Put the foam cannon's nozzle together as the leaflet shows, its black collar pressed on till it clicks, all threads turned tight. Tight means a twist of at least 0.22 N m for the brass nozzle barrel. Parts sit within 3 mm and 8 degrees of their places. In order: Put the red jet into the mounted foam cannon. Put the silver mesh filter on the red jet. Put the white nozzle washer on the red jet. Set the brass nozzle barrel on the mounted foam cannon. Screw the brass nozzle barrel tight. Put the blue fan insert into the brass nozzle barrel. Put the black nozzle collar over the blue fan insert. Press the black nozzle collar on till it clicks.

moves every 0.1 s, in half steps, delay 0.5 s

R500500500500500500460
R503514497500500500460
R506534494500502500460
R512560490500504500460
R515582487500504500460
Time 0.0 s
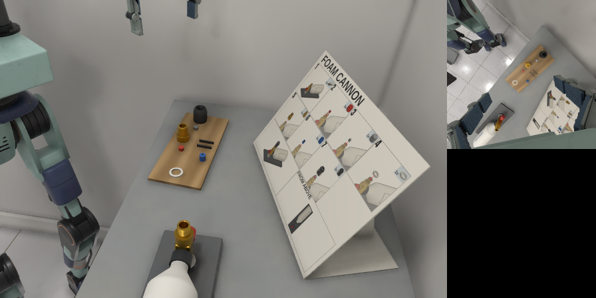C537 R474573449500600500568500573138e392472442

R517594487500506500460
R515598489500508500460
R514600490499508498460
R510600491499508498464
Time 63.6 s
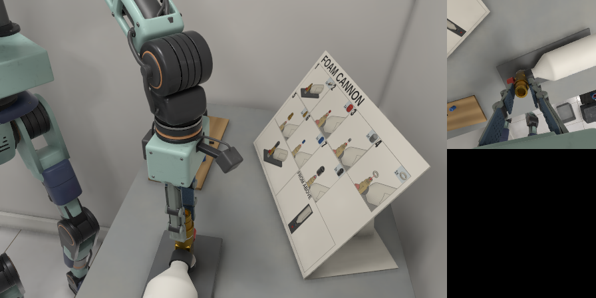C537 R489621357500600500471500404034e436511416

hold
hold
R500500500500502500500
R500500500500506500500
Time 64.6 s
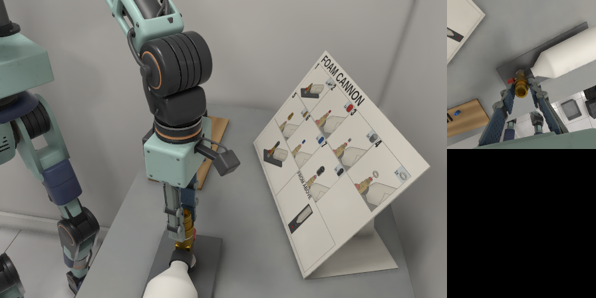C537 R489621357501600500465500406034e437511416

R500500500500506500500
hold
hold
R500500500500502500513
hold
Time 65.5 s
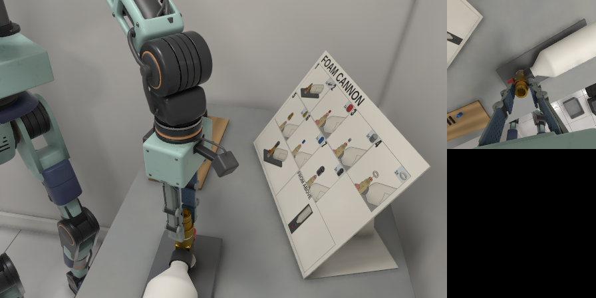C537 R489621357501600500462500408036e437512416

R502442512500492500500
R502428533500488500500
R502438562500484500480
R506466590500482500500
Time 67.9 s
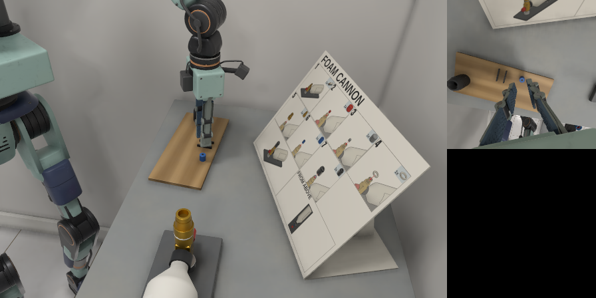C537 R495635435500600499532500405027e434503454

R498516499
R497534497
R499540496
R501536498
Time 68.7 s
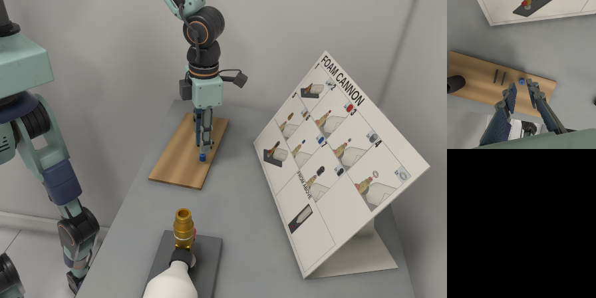C537 R495641435500600500532500405027e436507453

hold
hold
R500500500500500500485
hold
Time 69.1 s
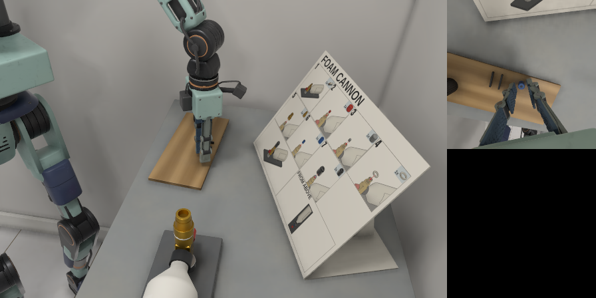C537 R495645435500600500532500405027e438510453

hold
hold
R500496500
R500476500
R499448498500500500496
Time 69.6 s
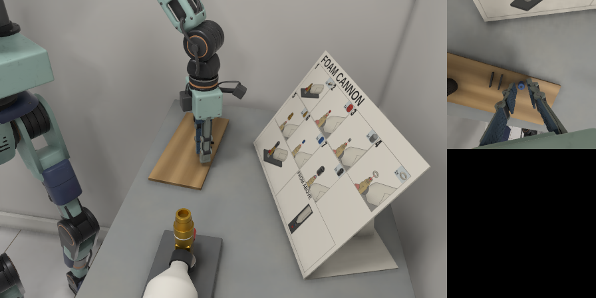C537 R495645435500600500532500405022e438509453

R499418490
R497402478500498500500
R496400459501496502500
R497408442501496502500
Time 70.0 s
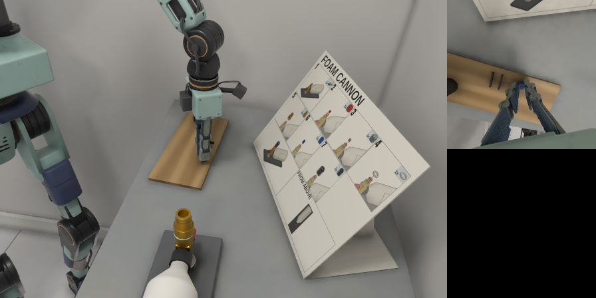C537 R495643434500600500532500405015e437508453

R498418425501496502500
R495430414501496502500
R494440404500494500500
R493450402500494500500
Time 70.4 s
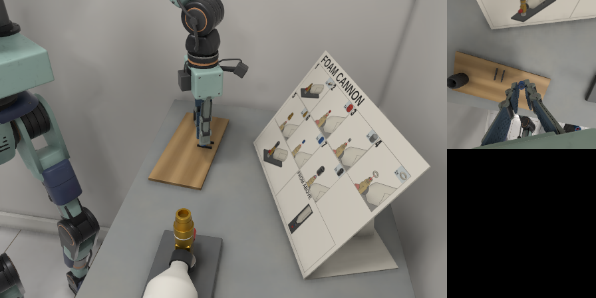C537 R494626431501600500533499406015e429497451

R494458397498494501500
R495466393498494501500
R494476391500494500500
R496482389
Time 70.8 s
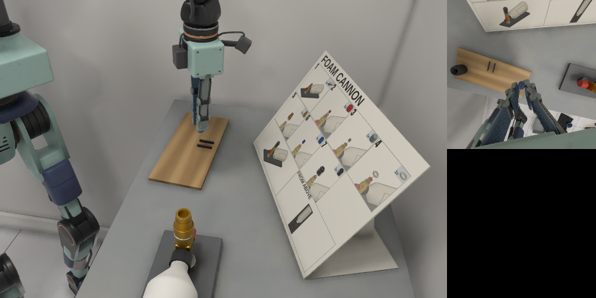C537 R493609414500600500536500407015e424491443

R496490389499496498500
R494498391498494499500
R493512402
R496522418500498500500
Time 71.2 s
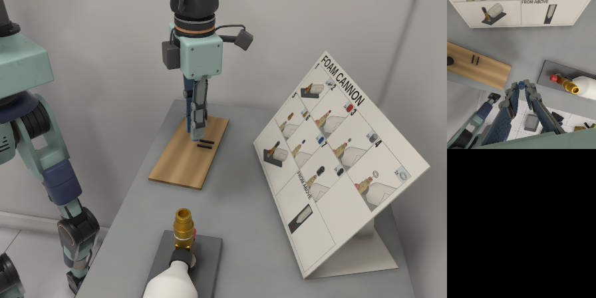C537 R492599388500600500541500409015e425492432

R498528444500498500500
R500526471
R501516489498498499500
hold
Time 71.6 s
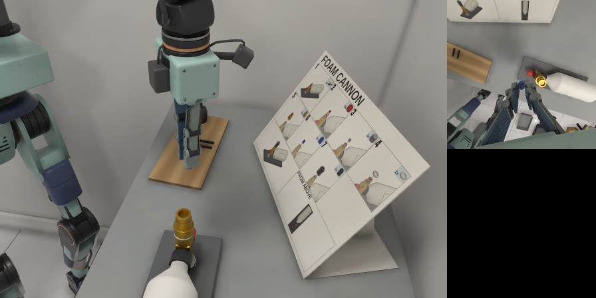C537 R490598367500600500544500410015e427498419

hold
hold
R498508501
R498518501
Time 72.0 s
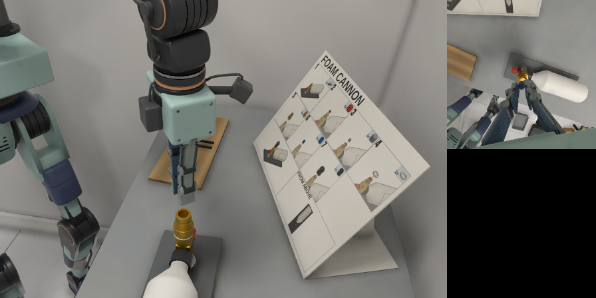C537 R490604357500600500545500411015e430503413

R500522500
R499522498
R500518500
R500516500
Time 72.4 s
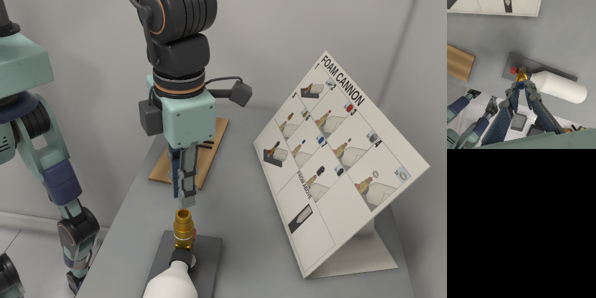C537 R490605357500600500546500411015e430503413

R500512500
R500510500
hold
hold
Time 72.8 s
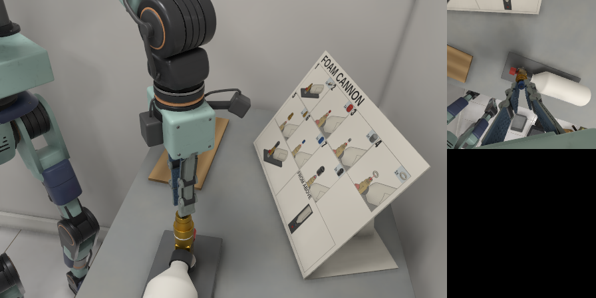C537 R490609356500600500546500411015e431505413

hold
R500500500500500500512
hold
hold
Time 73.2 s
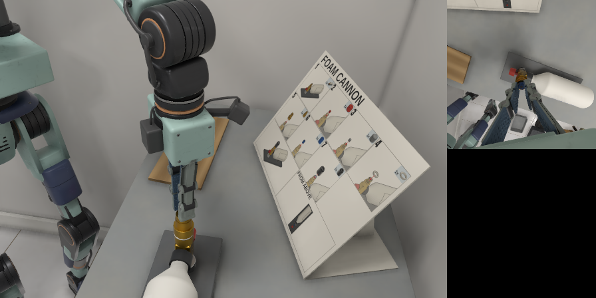C537 R490611357500600500546500411015e431506413

hold
R499488504
R501468510
R500460535
R501468571500498500500
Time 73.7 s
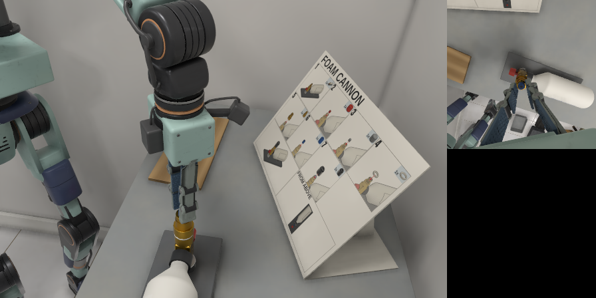C537 R490611357500600500546500411027e431505413

R501480600500496500523
R501488608
R499494609501496502500
R499500609
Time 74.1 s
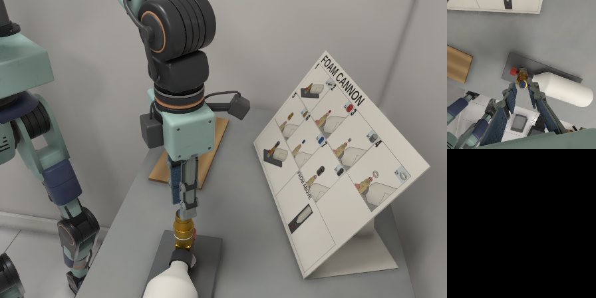C537 R490606360500600500545500411027e429502415

R499502609501494502500
R499504609501494502500
R501506608502494499500
R501510606502494499500
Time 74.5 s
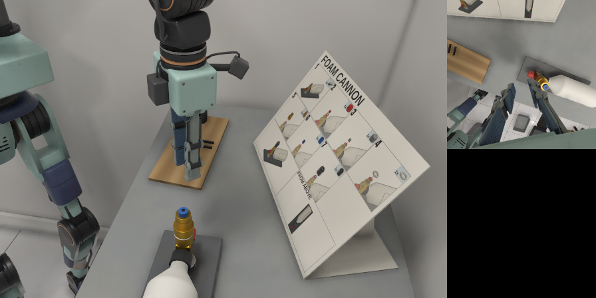C537 R490603380501600499547499412044e425493428

R501510608500494500500
R500514611501494502500
R499516609501494502500
R501518606502494499500
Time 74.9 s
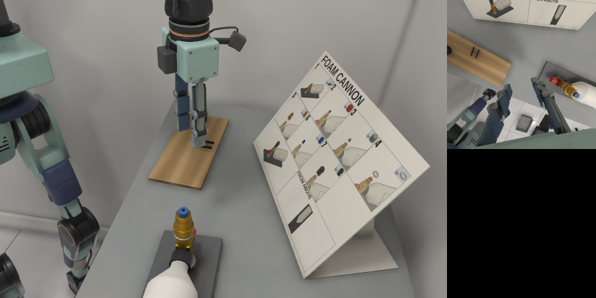C537 R490603404500600499551499414050e421489440

R501522606502494499500
R500526604500494500500
R502530604500494500500
R502534602500494500500
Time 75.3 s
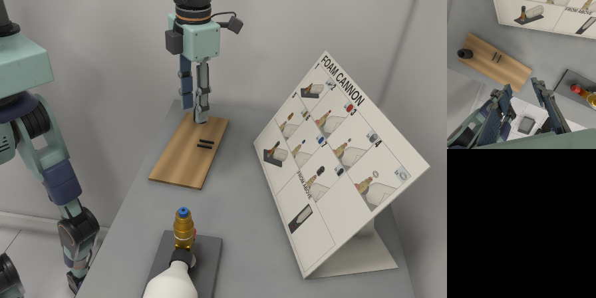C537 R490607430500600499555500417050e419488450

R500540598
R500552596502496499500
R502558581502496499500
R500562563502496499500
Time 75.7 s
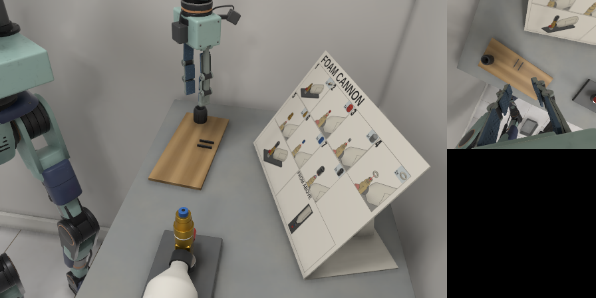C537 R491611451500600499559499419050e420490459

R500558540
R499546519500498500500
R500528506
R501510502
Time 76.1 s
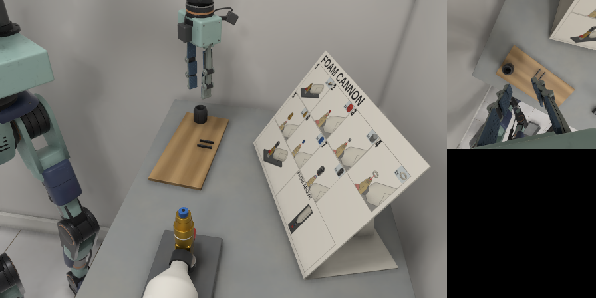C537 R491621472500600500561500421050e423497469

hold
hold
hold
R502516499
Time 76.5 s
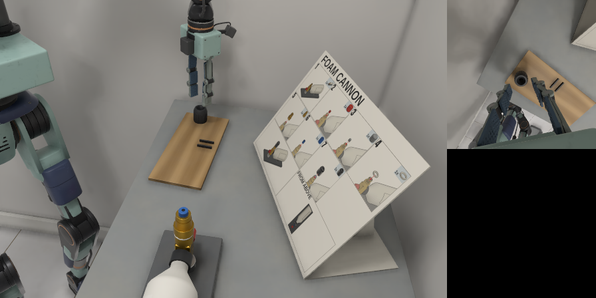C537 R491633479500600499563500422050e427503473

R502532499
R502538499
R500534500
R499528498
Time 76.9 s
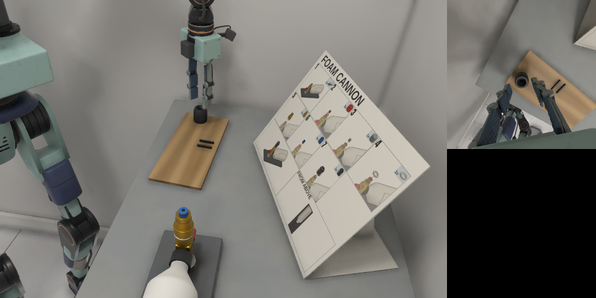C537 R491633479500600500563500422050e427503473

R500518500
R500508500
R500502500
hold
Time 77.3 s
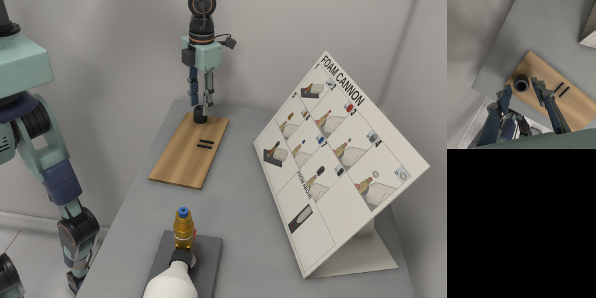C537 R491640479500600500563500422050e430507474

hold
R500500500502500499476
hold
R500500500500500500500
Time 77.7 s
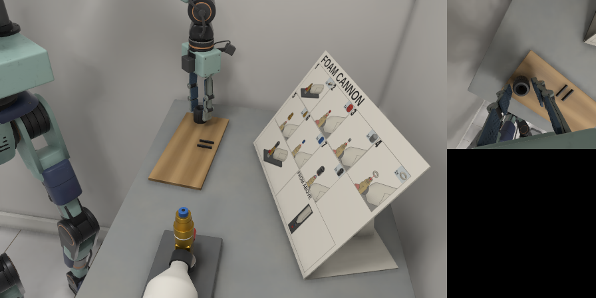C537 R491643479500600500563500422050e431509474

R500500500
hold
hold
R500488500
R500464500
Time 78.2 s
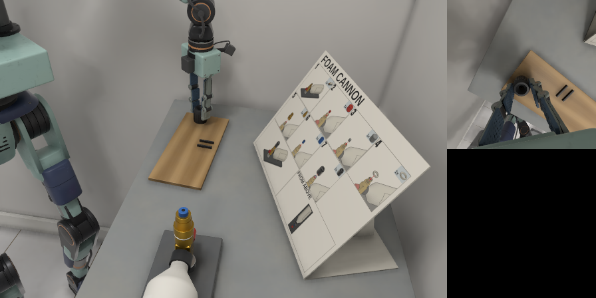C537 R491643479500600500563500422037e431508474

R500438494
R499414484
R498406465
R498410444
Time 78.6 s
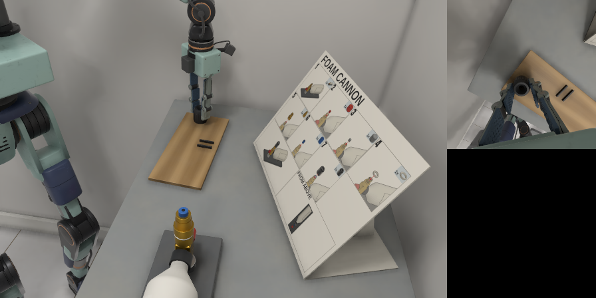C537 R491642479500600500563500422036e431508474

R499424429
R500434416
R500444410
R501450406
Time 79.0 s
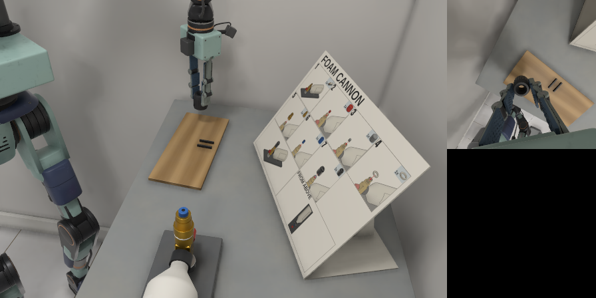C537 R491623474501600500563500422036e424498470

R500458402
R499464400
R498466398
R500470396
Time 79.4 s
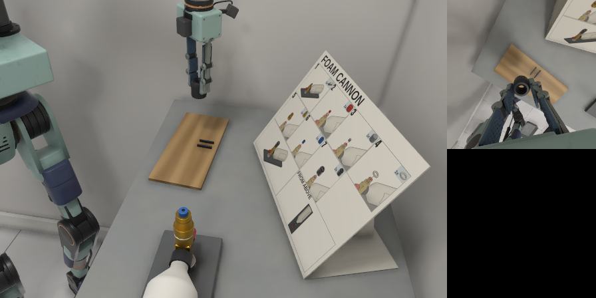C537 R491609455500600500563500422036e418489461

R500474396
R502478395
R500482396
R500486396
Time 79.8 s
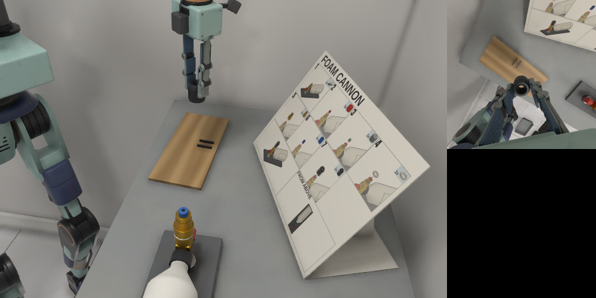C537 R490601433500600500563500422036e417486451

R499488394
R499490394
R499492392
R499496394
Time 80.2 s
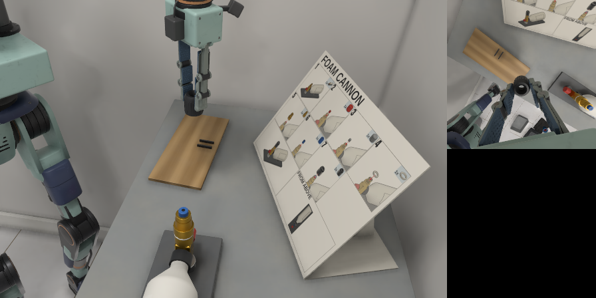C537 R490596413500600500563500422036e418486442

R499502394
R501506393499500498500
R501510399
R499516413
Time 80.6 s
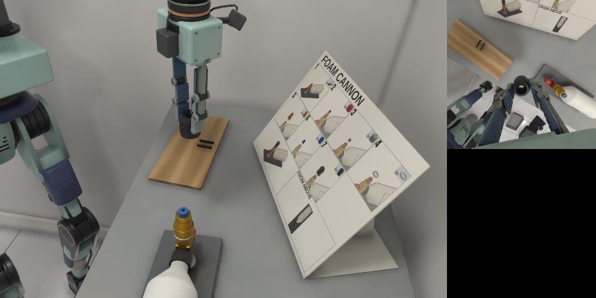C537 R490594389500600500563501422036e421489431

R499522435
R501524462
R501518481
R500510494
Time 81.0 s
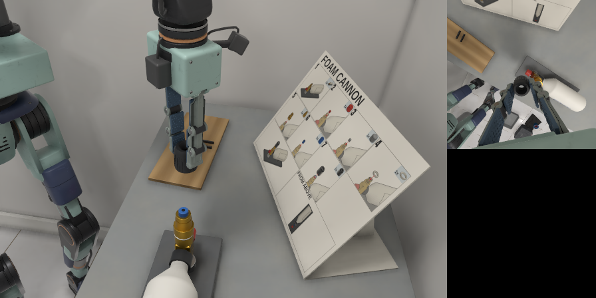C537 R490595367500600501563501422036e425496419

R500502500
hold
hold
hold
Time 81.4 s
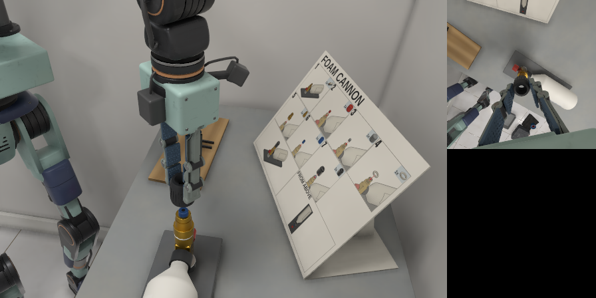C537 R490600356500600500563500422036e428501413

R500512500
R500524500
R499536498
R499538498
R500538500
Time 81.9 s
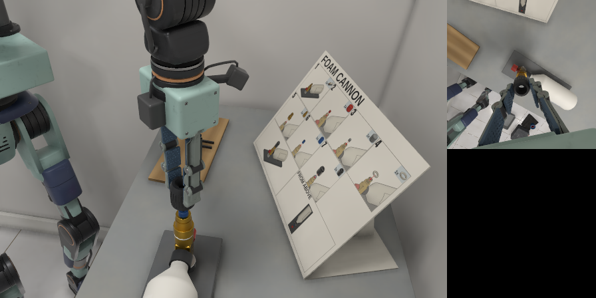C537 R490600356500600500563500422036e428501413

R500534500
R500530500
R500524500
R500520500
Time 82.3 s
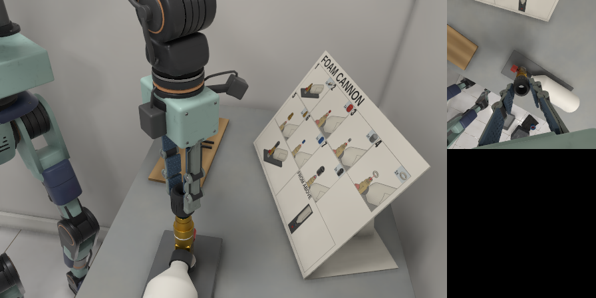C537 R490607356500600500563500422036e430504412

R500524500
R500526500
hold
hold
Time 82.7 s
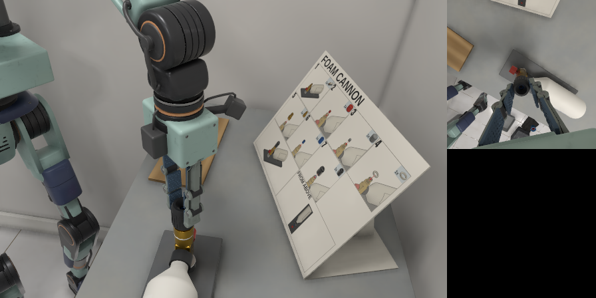C537 R490612356500600500563500422036e431506411

R500514500
R500502500501500502511
R500500500
hold
hold
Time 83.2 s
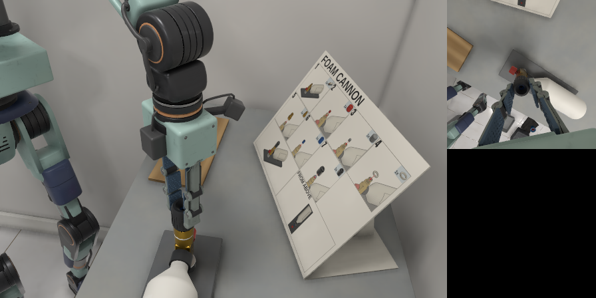C537 R490612356501600500563499422036e431506411

hold
hold
hold
hold
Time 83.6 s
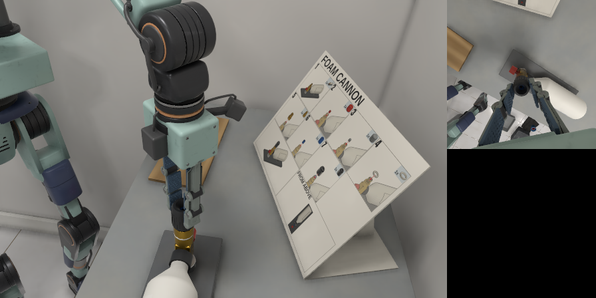C537 R490612356500600500563500422036e431506411

R500498500
R500486500
R500474500
R500470500
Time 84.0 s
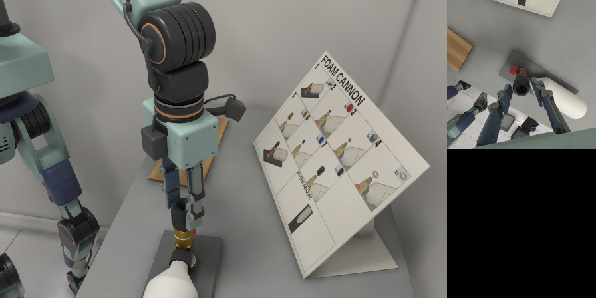C537 R490612356500600500563500422048e431506411

R500472500
R500480500
R500490500
hold
hold
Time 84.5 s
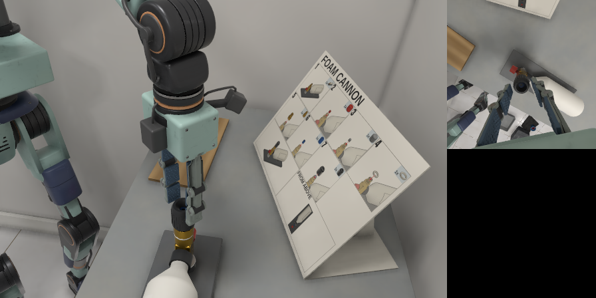C537 R490608356500600500563500422048e430504412

R500500500500500500460
R500500500500500500460
R500500500500500500460
R500500500500500500463
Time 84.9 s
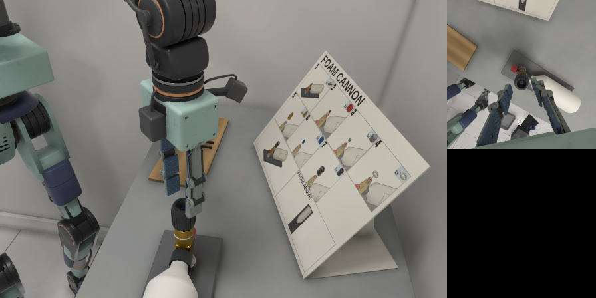C537 R490605356500600500563500422048e429503412

hold
hold
R500502500
R500510500
R500516500
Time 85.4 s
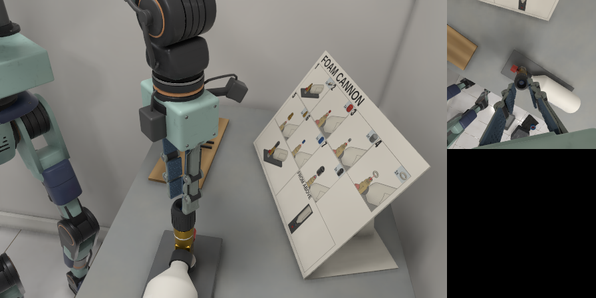C537 R490605356500600500563500422017e429503412

R500518500
R500518500
R500522500
R500528500
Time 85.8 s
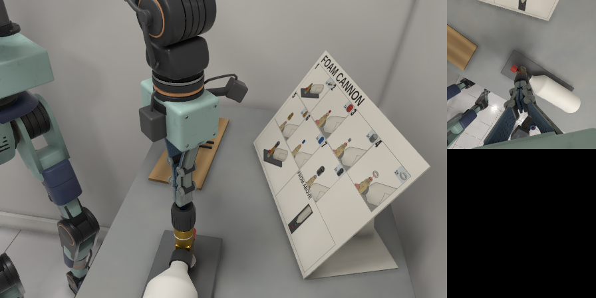C537 R490605356500600500563500422000e429503412

R500534500
R500538500
R500540500
hold
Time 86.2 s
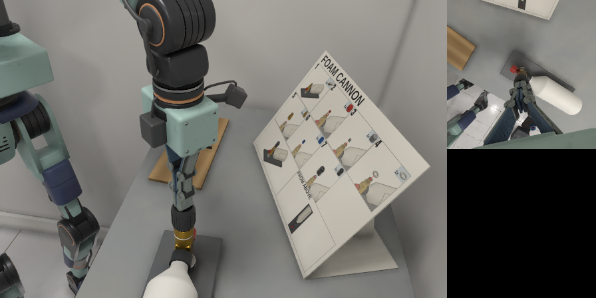C537 R490607356501600500563499422000e430504412

hold
R500520500
R500504500
R500494500
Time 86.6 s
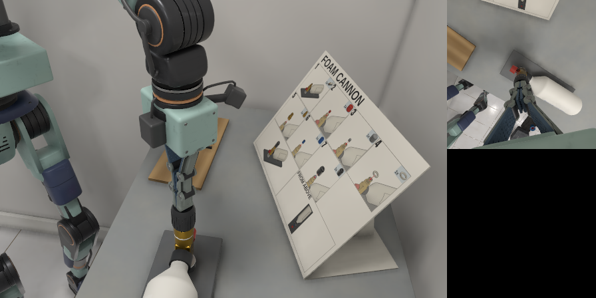C537 R490607356501600499563499422000e430504412

R500490500
R500490500
R499494498500500500540
R499498498500500500540
R500500500500500500540
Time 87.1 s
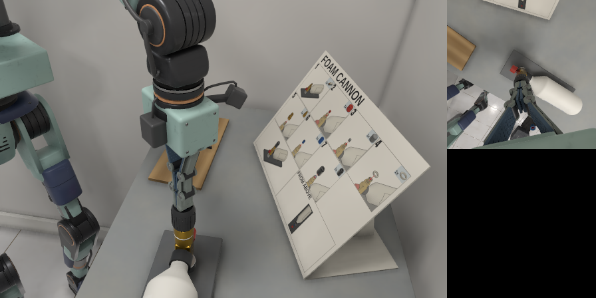C537 R490607356500600500563500422000e430504412

R501500502500500500540
R500500500500500500529
R500500500
hold
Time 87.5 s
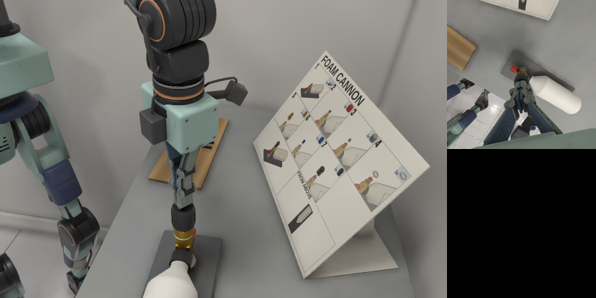C537 R490606356500600500563500422002e429503412

hold
R500502500
R500512500
R500524500
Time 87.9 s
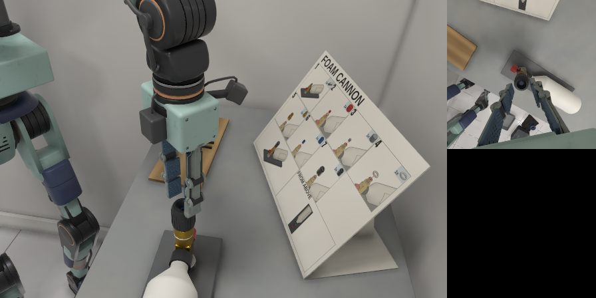C537 R490606356500600500563500422048e429503412

R500528500
R500522500
R500514500
R500508500
hold
